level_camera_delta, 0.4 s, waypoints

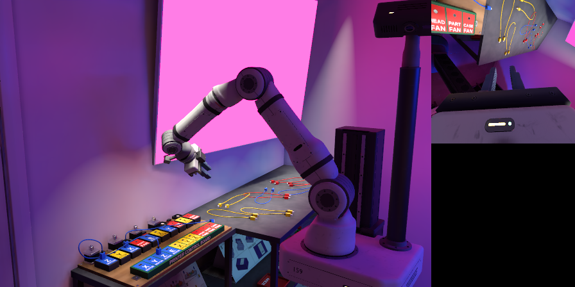R -31 376 1481, 55 62 55, -1 -66 75, 28. Base. Camera 654, 0 18 98, 100 0 0

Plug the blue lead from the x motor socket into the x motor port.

R521551563480466466500 B500500500
